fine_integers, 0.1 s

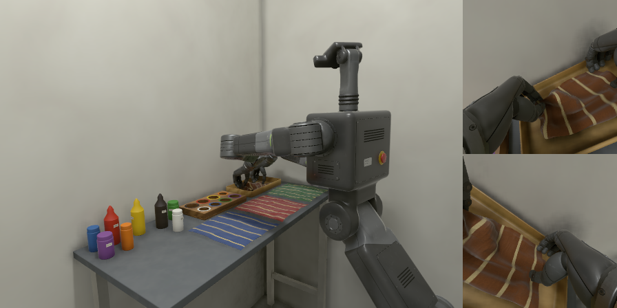R 666 -216 21, 2 5 -100, 97 23 3, 47, tips 15 15 124, 21 76 126, 4 77 125, -12 78 122, -28 79 109. L 611 -50 43, 14 -23 -96, -97 -23 -9, 0, tips 16 -46 121, 16 -59 126, 4 -54 123, -13 -51 122, -28 -53 110. Base. Camera -507 937 448, 77 -62 -16, -63 -77 -3
66575,-21564,2077,-19401,-24503,-727,4665,1459,1509,12430,2093,7636,12556,414,7712,12521,-1234,7764,12175,-2757,7905,10927,61056,-4978,4303,23587,-18898,3888,0,1592,-4578,12139,1620,-5905,12584,384,-5379,12312,-1276,-5080,12190,-2761,-5279,10957,0,0,0

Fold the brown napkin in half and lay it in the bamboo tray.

66713,-21541,1750,-19392,-24486,-819,3088,1559,3109,12230,2093,6936,12456,414,7412,12421,-1234,7229,12174,-2758,7381,10926,61270,-5025,4294,23589,-18892,3890,28,1889,-6920,10855,1967,-3815,11773,447,-4860,12061,-1277,-5151,12191,-2754,-5276,10958,-18,-5,-1
